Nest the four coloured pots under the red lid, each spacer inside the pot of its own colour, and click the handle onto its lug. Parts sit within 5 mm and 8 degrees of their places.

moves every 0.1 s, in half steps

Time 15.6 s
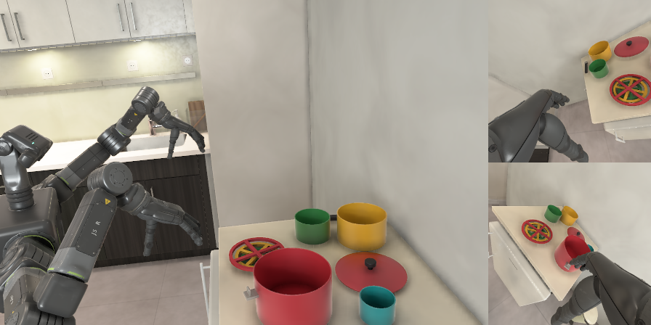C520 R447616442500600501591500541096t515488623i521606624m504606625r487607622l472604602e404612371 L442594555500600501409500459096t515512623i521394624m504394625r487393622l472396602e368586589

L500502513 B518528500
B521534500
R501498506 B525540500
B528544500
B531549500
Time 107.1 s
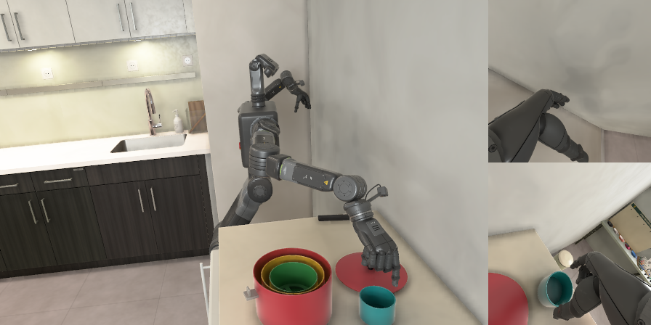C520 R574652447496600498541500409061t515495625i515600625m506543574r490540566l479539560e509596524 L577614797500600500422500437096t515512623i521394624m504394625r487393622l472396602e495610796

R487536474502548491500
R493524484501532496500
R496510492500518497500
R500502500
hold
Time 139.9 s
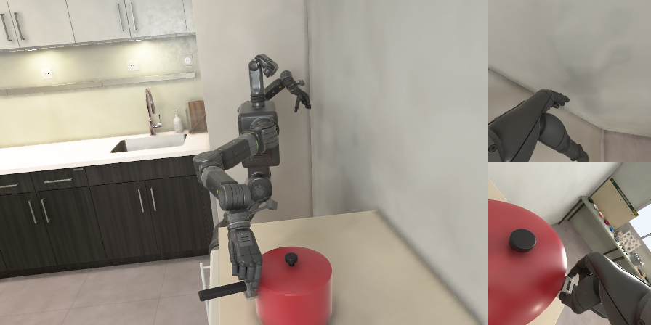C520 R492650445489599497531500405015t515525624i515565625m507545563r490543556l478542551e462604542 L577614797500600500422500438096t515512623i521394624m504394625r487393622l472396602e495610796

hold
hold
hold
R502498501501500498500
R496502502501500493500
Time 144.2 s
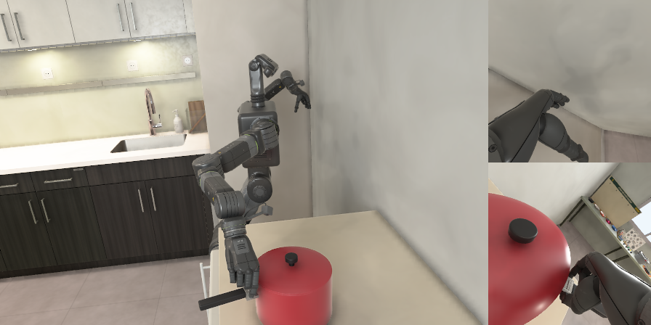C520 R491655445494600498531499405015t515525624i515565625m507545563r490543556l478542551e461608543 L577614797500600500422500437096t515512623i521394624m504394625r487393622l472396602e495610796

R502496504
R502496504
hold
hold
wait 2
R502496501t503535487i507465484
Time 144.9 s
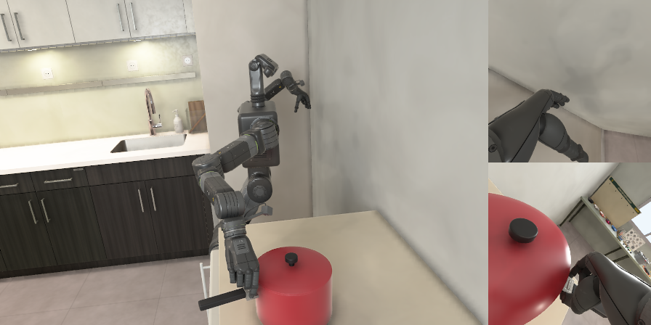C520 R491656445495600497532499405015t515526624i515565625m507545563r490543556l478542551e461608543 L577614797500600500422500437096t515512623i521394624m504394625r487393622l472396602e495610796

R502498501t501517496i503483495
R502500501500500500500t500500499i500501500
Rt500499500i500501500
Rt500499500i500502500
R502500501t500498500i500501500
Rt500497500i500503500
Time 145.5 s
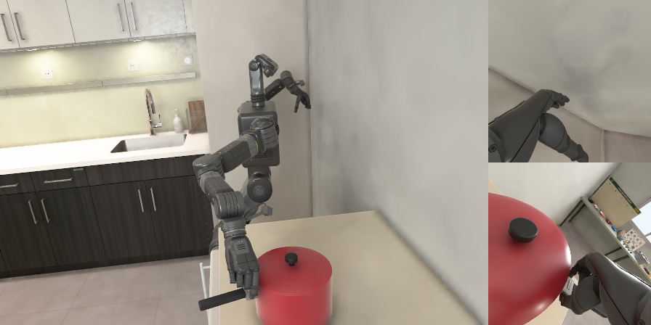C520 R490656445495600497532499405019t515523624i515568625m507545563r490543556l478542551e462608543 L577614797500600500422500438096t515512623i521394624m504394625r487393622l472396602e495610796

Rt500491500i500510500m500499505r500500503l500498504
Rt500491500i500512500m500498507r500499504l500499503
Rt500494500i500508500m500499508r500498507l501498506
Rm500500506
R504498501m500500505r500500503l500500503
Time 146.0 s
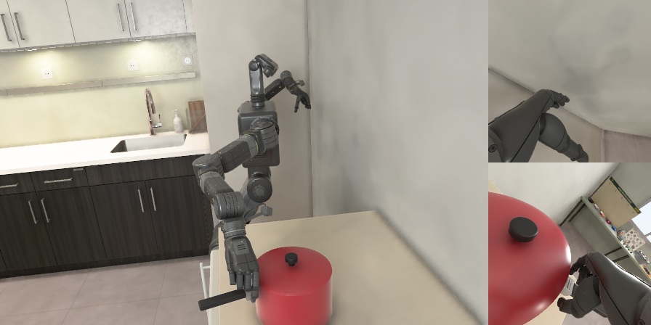C520 R490656445495600497532499405032t515514624i515580626m507544571r490541563l479539557e461608543 L577614797500600500422500437096t515512623i521394624m504394625r487393622l472396602e495610796

Rr500500502l500500502
Rr500500502l500500502
R503498503
hold
Rr500499501
R502486501t500495501i500506500
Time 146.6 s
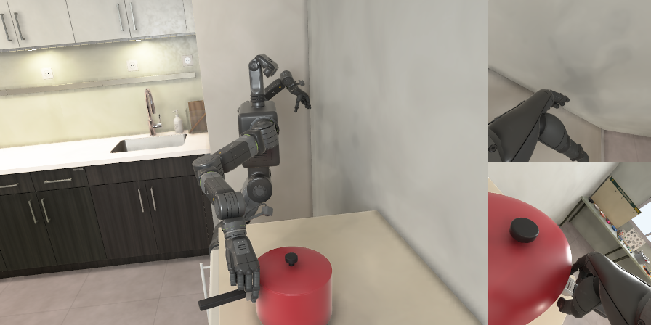C520 R491656445495600497532499405033t515514624i515580626m507543574r490541565l478539559e461608543 L577614797500600500422500437096t515512623i521394624m504394625r487393622l472396602e495610796

R502466501t500489501i500511500
R500438500t500484500i500516500
R496408499
R490390497
R484390495
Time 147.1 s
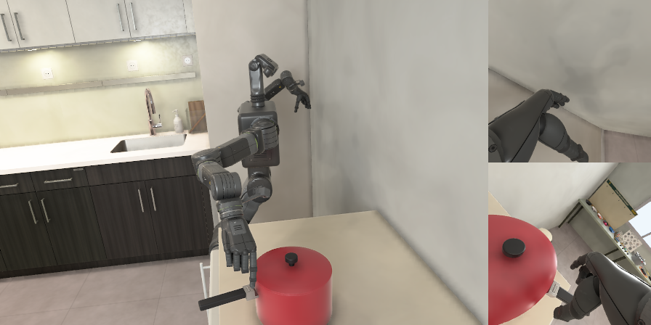C520 R489639445495600497532499405057t515498624i515596626m507543574r490540566l478539559e462601542 L577614797500600500422500437096t515512623i521394624m504394625r487393622l472396602e495610796

R484406495
R488432496
R494456498
hold
R500494500
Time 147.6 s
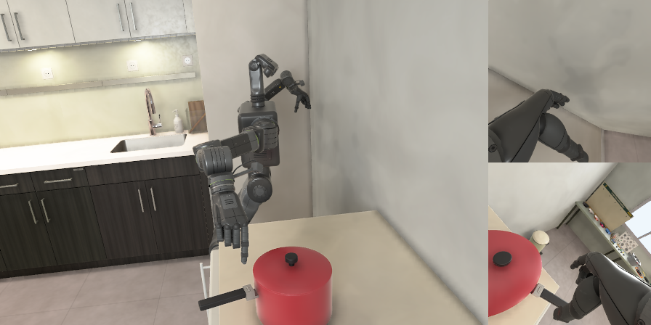C520 R486624444495600497532499405058t514497624i515596626m507543574r490540566l478539559e464594541 L577614797500600500422500437096t515512623i521394624m504394625r487393622l472396602e495610796

hold
hold
hold
hold
hold
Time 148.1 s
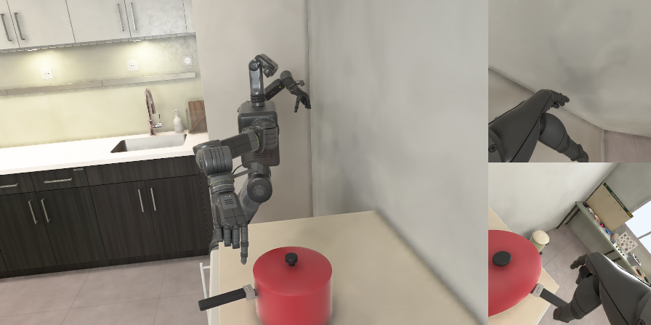C520 R486624443495600497532499405058t514497624i515596626m507543574r490540566l478539559e464594541 L577614797500600500422500437096t515512623i521394624m504394625r487393622l472396602e495610796

hold
hold
hold
hold
hold
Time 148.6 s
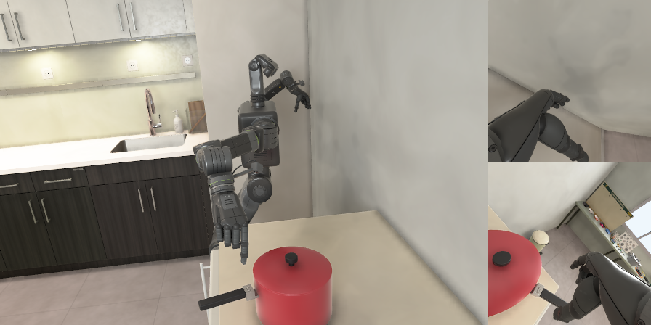C520 R486624443495600497532499405058t514497624i515596626m507543574r490540566l478539559e464594541 L577614797500600500422500437096t515512623i521394624m504394625r487393622l472396602e495610796

done
